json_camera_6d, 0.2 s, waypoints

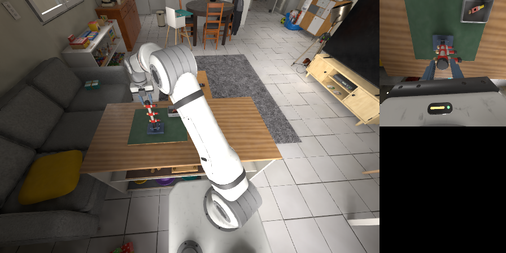R -249 -143 788, 0 60 80, 98 -15 12, 37. Base. Camera 1580, 0 -60 -80
{"arm": {"position": [-0.249, -0.143, 0.788], "rotation": [-0.195, -0.782, 0.592, 0.981, -0.153, 0.119], "gripper": 0.037}, "base": [0.000, 0.000, 0.000]}

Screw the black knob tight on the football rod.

{"arm": {"position": [-0.249, -0.143, 0.788], "rotation": [-0.330, -0.752, 0.571, 0.944, -0.261, 0.202], "gripper": 0.019}, "base": [0.000, 0.000, 0.000]}
